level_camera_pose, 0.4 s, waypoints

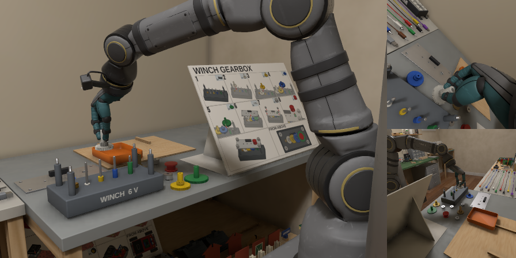R -197 168 745, 0 100 0, -58 -1 82, 6, tips 13 30 104, 20 49 105, 5 49 105. Base. Camera 290, 0 20 98, 100 1 0
R451542436500600500442499582006t500500500i500500500m500500500 B500500500

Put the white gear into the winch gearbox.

R446542417500600500435500576000t501505498i499497499m500498499
